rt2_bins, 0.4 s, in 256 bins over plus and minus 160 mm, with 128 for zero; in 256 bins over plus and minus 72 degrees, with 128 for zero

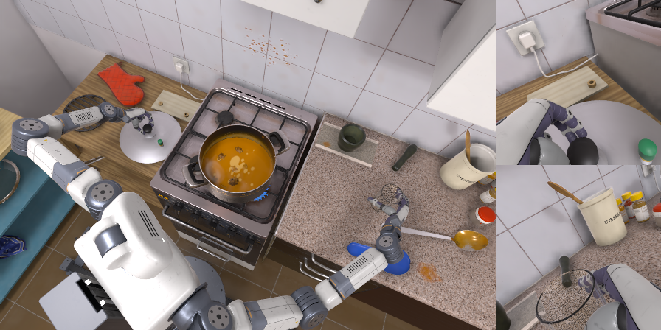R 804 -339 258, 45 79 -42, 88 -48 5, 96, tips 15 -11 123, 21 104 125, 4 105 126, -13 105 121, -28 103 103. L 383 604 81, 10 -33 -94, -96 -28 0, 38, tips 15 -18 125, 24 -71 126, 6 -72 125, -10 -40 66, -22 -39 60. Base. Camera 116 -257 1326, 34 29 -89, 72 -69 5

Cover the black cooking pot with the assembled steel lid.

0 128 128 128 128 128 128 0 128 128 128 128 128 128 128 128 128 128 128 128 128 128 128 128 128 128 128 128 128 202 130 109 121 127 139 125 128 138 124 128 129 124 129 127 124 128 128 128
